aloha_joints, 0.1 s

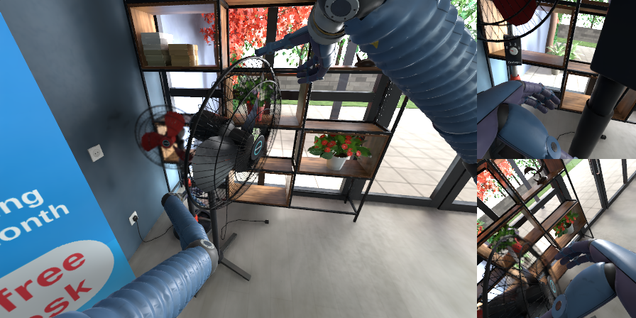R joints 95 28 -49 126 -130 115 -22, 601 -11 1462, 67 65 -37, 58 -76 -30, 116, tips 15 -27 139, 23 111 142, 6 111 142, -11 112 137. L joints 51 -10 69 58 13 -60 -24, 953 386 685, 37 -68 -63, -89 -45 -3, 102, tips 15 17 141, 23 -100 142, 6 -100 142, -10 -101 137. Torso joints 403. Camera 96 15 1476, 86 14 -49, 15 -99 0
[0.897, -0.176, 1.199, 1.004, 0.222, -1.051, -0.418, 0.88, 0.015, 0.017, 0.141, 0.023, -0.100, 0.142, 0.006, -0.100, 0.142, -0.010, -0.101, 0.137, 1.651, 0.482, -0.852, 2.197, -2.272, 2.015, -0.384, 1.00, 0.015, -0.027, 0.139, 0.023, 0.111, 0.142, 0.006, 0.111, 0.142, -0.011, 0.112, 0.137, 0.403]

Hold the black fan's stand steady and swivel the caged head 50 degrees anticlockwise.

[0.896, -0.177, 1.199, 1.006, 0.223, -1.050, -0.418, 0.88, 0.015, 0.017, 0.141, 0.023, -0.100, 0.142, 0.006, -0.100, 0.142, -0.010, -0.101, 0.137, 1.650, 0.483, -0.851, 2.197, -2.271, 2.012, -0.387, 1.00, 0.015, -0.027, 0.139, 0.023, 0.111, 0.142, 0.006, 0.111, 0.142, -0.011, 0.111, 0.137, 0.403]
